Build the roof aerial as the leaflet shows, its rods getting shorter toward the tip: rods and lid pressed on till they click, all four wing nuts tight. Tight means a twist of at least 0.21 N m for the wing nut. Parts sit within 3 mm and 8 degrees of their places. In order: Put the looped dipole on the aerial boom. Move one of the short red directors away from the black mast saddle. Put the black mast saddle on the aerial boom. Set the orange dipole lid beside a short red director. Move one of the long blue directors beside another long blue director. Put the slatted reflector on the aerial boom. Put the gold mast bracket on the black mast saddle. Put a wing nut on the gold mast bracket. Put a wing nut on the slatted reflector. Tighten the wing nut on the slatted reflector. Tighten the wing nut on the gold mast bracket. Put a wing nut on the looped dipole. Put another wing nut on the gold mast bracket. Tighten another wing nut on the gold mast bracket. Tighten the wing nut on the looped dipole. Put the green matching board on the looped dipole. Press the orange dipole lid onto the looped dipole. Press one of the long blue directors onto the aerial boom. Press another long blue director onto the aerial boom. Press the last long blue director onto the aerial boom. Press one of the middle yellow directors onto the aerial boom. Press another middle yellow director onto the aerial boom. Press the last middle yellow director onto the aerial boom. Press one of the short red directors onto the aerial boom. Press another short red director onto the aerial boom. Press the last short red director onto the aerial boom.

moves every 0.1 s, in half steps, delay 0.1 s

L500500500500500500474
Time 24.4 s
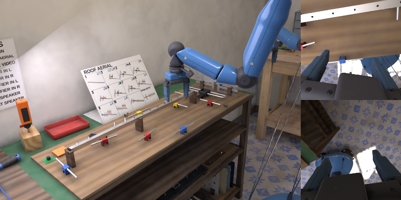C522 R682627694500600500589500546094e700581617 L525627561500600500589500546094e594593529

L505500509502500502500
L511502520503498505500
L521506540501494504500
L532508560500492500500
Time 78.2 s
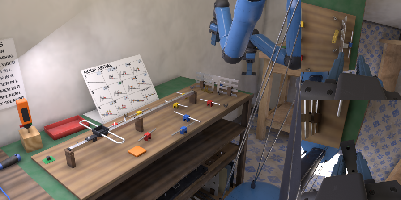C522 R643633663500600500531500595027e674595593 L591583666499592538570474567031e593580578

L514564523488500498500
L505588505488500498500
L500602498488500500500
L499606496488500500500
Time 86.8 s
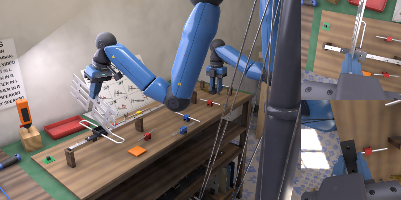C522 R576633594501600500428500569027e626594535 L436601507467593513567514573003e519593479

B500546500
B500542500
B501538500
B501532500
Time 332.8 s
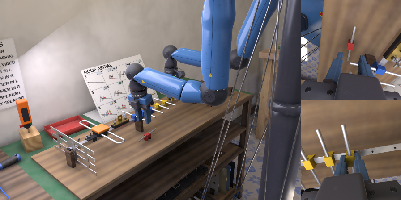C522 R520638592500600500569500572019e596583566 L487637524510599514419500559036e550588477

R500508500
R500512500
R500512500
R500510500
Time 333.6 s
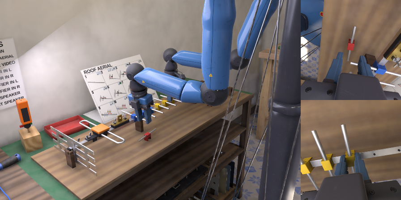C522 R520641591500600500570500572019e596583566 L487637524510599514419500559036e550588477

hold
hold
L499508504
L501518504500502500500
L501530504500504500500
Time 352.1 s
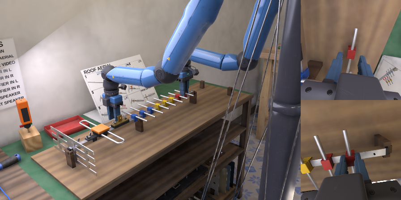C522 R539641610500600500570500572019e606586567 L450651554500600500429500570036e511575506

L500526502
L500514502
hold
hold
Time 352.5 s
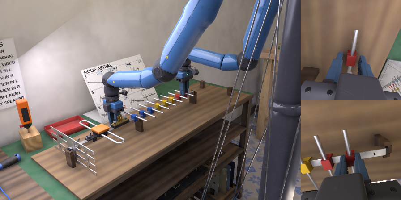C522 R539641610500600500570500572019e606586567 L450657554500600500430500571036e510574508

L500500500
hold
R500500502500500500500
hold
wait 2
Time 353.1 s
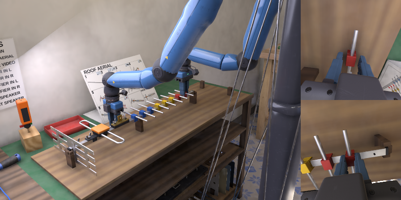C522 R539641610500600499570501572019e606586567 L450657554500600500430500571036e510575508

R500500500500500500500
hold
hold
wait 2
R500500500500500500514 L500500500500500500464
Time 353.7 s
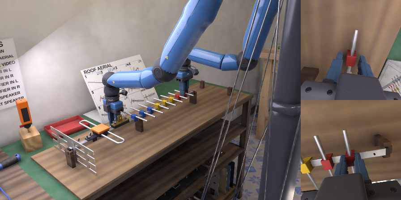C522 R539641610500600499569501572019e606586567 L450657554500600500430500571036e510574508

R500500500500500500512
hold
hold
hold
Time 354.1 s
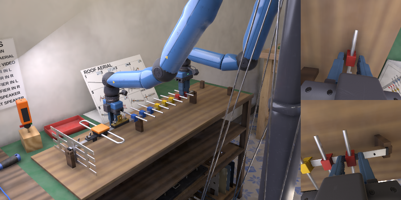C522 R539641610500600499569501572033e606586567 L450657554500600500430500571025e510574508

hold
hold
hold
R502496498 L500494500
R502490498 L500486500
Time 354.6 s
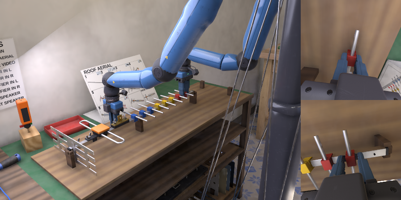C522 R539641610500600499569501572031e606586567 L450657554500600500430500571019e510574508

R502472498 L500470500
R502444500 L500448500
R511424504504500503500 L500424500
R529416511507500507500 L500402500
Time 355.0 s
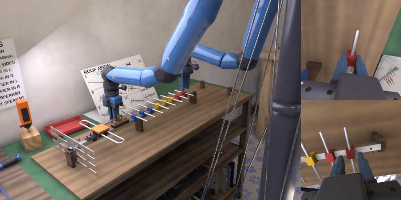C522 R539632610499600500569501572031e606586567 L450648554500600500430500571019e512576506

R553426519507500509500 L504390501498502500500
R578444528509502508500 L510386504498504500500
R599462537509502506500 L522400514500510500500
R616474542510500504500 L538426527500518498500
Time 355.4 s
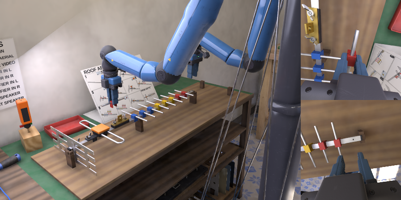C522 R553617615493600506570501572031e613587564 L451624555499600500432499573019e513577506

R624482544510500502500 L560456541498526498500
R626484544509500497500 L580482554498536500500
R626484544509500495500 L593500563500542500500
R626482544511502496500 L600510568500544498500
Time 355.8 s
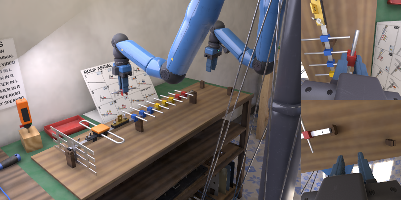C522 R580613625491599513570497572031e622588556 L466616565500600500450500587019e518577509

R625486542509502493500 L604514571500546498500
R621492541508502491500 L604514569500548500500
R604508534502500490500 L604516569500548500500
R581528524493500491500 L604516569500546498500
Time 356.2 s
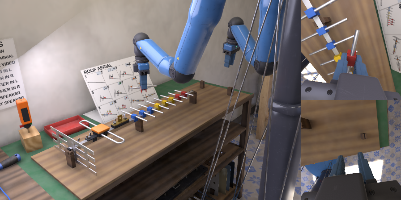C522 R606610634495598518570490571031e623588553 L489619580499600499484501599019e527578513

R556546516487502492500 L604514571502546498500
R531558507487502496500 L604514571502546498500
R512554500484500497500 L604514571500546498500
R505540495482500497500 L604514569500546500500
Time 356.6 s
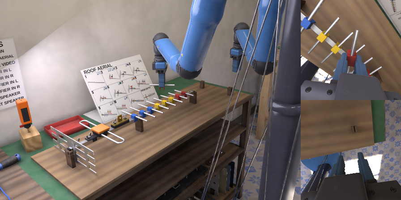C522 R616621636499600509570495571031e622588555 L512623596500600499519501598019e534577519

R503524496484500497500 L604514569502546500500
R501510496 L602514570502546498500
L594516565500544498500
L584522555500538498500
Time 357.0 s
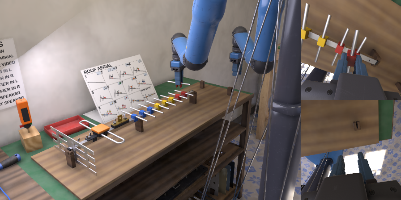C522 R616625636500600500570500572031e622588559 L535626611500600499553501585019e542571530

L566528544502530498500
L544530530502520498500
L525528519502512500500
L509522508
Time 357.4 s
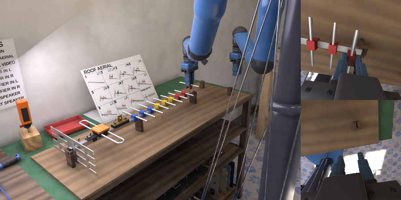C522 R617625636500600500570500572031e622588559 L548633619500600499569500573019e547564540

L500514502
L498506500
hold
hold
hold
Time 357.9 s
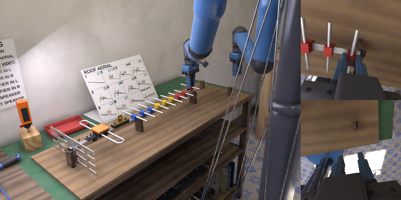C522 R616625636500600500570500572031e622588559 L548636620500600500570500572019e548563541

L498502498
L498506498
L500508498
L500508500
L500510500
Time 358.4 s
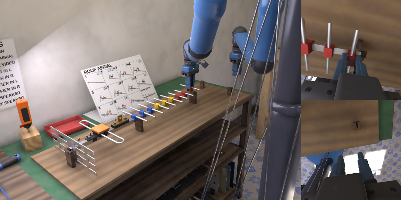C522 R616625636500600500570500572031e622588559 L548637620500600500570500572019e548563541

L500510500
L500510498500500498500
L500508498
L500510498
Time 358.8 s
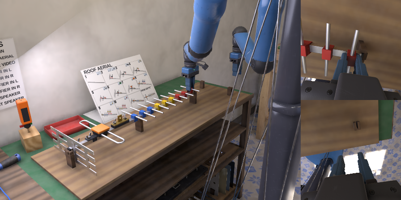C522 R616625636500600500570500572031e622588559 L548639620500600500570500572019e548562542

L500510500
L500510500
L500508500
L500508500
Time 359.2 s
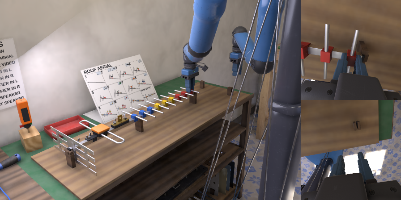C522 R616625636500600500570500572031e622588559 L548641620501600500570500572019e548561543

L500510500
hold
hold
L500500502
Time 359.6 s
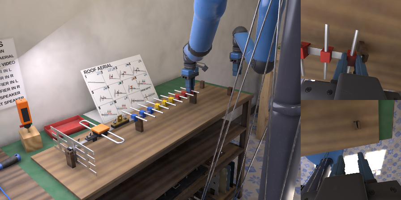C522 R616625635500600500570500572031e622588559 L548641620500600500570500572019e548561543

hold
hold
hold
L500500500500500500500
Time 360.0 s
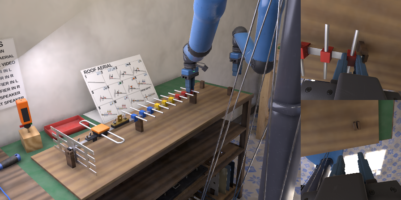C522 R616625636500600500570500572031e622588559 L548641620500600500570500572019e548561543

hold
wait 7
L500500500500500500538
hold
hold
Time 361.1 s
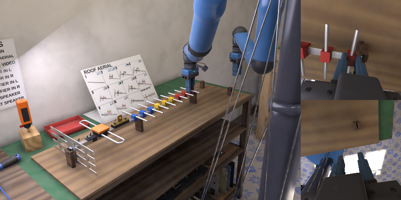C522 R616625636500600500570500572031e622588559 L548641620500600500570500572019e548561543

hold
hold
hold
L500494500502500500500
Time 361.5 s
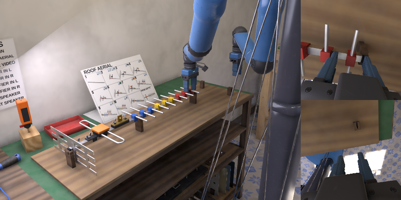C522 R616625636500600500570500572031e622588559 L548641620500600500570500572057e548561543

L500482500508500499500
L502460500512500500500
L500424502514500500500
L500392502514500500500
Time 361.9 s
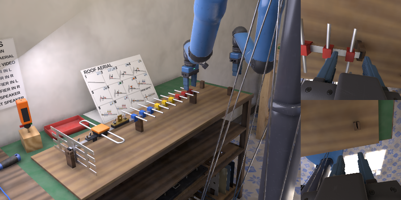C522 R616625636500600500570500572031e622588559 L548634620500600506570495572057e548566538

L500378502512500500500
L499372504512500500500
L499368504512500500500
L496378497512500500500
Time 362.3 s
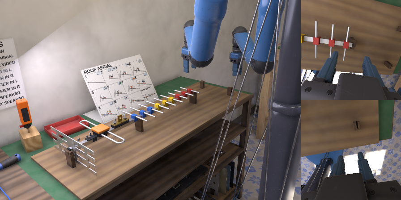C522 R616625636500600500570500572031e622588559 L548607621500598517570487571057e548569534

L487400480512500500500
L471432454512500502500
L452474425511500504500
L440506400511498504500
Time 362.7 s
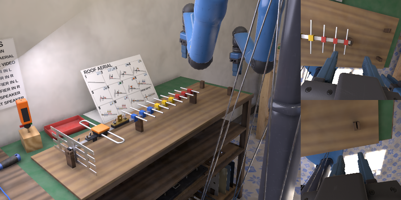C522 R617625636500600500570500572031e622588559 L544588614499596527570481569057e547571531

L436518389511498506500
L434520387507500507500
L434522387503500509500
L434524389501498508500
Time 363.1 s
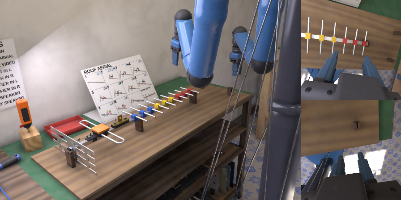C522 R616625636500600500570500572031e622588559 L529591590495594534570479568057e543582509

L432524387496498510500
L433524385492498509500
L433522385490496508500
L433522383488496510500
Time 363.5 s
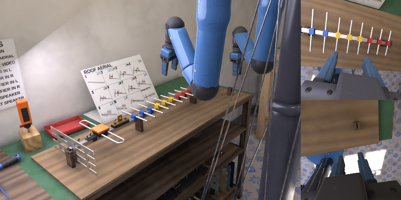C522 R616625636500600500570500572031e622588559 L515596565489594532570485569057e544587488

L433524383486498510500
L433524383485498507500
L433524381485498506500
L435524381483498505500
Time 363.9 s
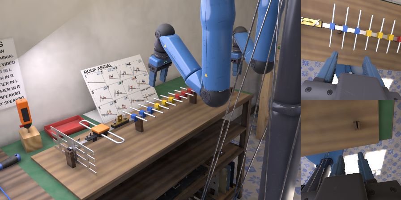C522 R616625636500600500570500572031e622588559 L500601540483596523570495571057e551587474

L433522381483498505500
L433522381483498505500
L435524381484498501500
L435524381484498499500
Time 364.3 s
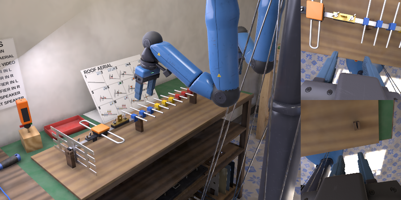C522 R616625636500600500570500572031e622588559 L486606514481597512569504572057e558587472

L435522383486498500500
L437524386486498498500
L445530395487498494500
L456538415490498490500
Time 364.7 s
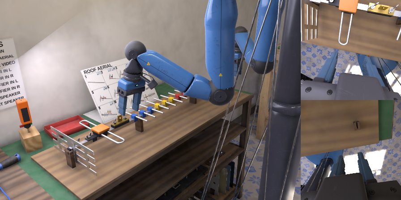C522 R616625636500600500570500572031e622588559 L473611489483598504569509572057e555587477

L474552449494498487500
L492558476496500485500
L501548492497500481500
L504530499499500484500
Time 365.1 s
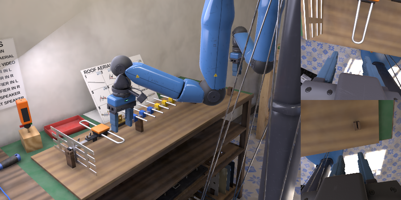C522 R616625636500600500570500572031e622588559 L468622480494600500570504572057e548588479

L502514500499500492500
hold
hold
hold
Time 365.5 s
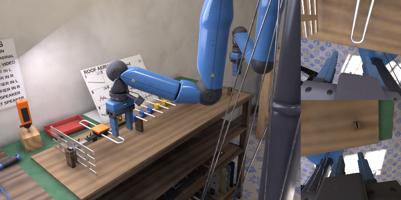C522 R616625636500600500570500572031e622588559 L468625480500600500570500572057e546588479

hold
hold
hold
hold
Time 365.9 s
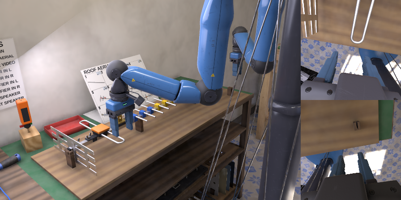C522 R616625636500600500570500572031e622588559 L469625480500600500570500572057e546588479

hold
hold
hold
hold
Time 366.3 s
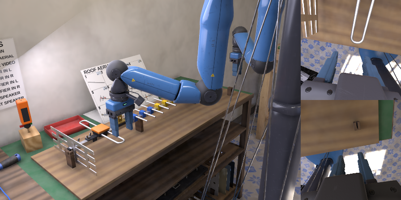C522 R616625636500600500570500572031e622588559 L468625480500600500570500572057e546588479

done
